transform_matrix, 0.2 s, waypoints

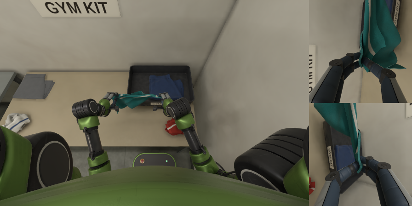R 463 -44 360, 84 26 -48, 50 0 87, 0, tips 0 -7 143, 12 2 145, -12 0 145. L 462 226 361, 84 -26 -48, -50 1 -87, 0, tips 0 11 146, 12 -6 148, -12 -5 148. Base. Head 0 64. Camera 94 0 1028, 44 0 -90, 0 -100 0
right matrix: -0.226 0.501 0.836 0.463 0.966 0.004 0.259 -0.044 0.126 0.866 -0.485 0.360; gripper: 0.000; thumb: 0.000 -0.007 0.143; index: 0.012 0.002 0.145; middle: -0.012 0.000 0.145
left matrix: -0.231 -0.496 0.837 0.462 -0.965 0.005 -0.263 0.226 0.126 -0.868 -0.480 0.361; gripper: 0.000; thumb: 0.000 0.011 0.146; index: 0.012 -0.006 0.148; middle: -0.012 -0.005 0.148
base: 0.000 0.000 0.000
head: -0.001 1.117

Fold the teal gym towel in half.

right matrix: -0.222 0.502 0.836 0.462 0.967 0.003 0.255 -0.045 0.125 0.865 -0.486 0.359; gripper: 0.001; thumb: 0.000 0.020 0.125; index: 0.012 -0.019 0.133; middle: -0.012 -0.022 0.132
left matrix: -0.227 -0.496 0.838 0.461 -0.966 0.005 -0.259 0.227 0.124 -0.868 -0.481 0.361; thumb: 0.000 0.004 0.144; index: 0.012 -0.001 0.145; middle: -0.012 0.001 0.146
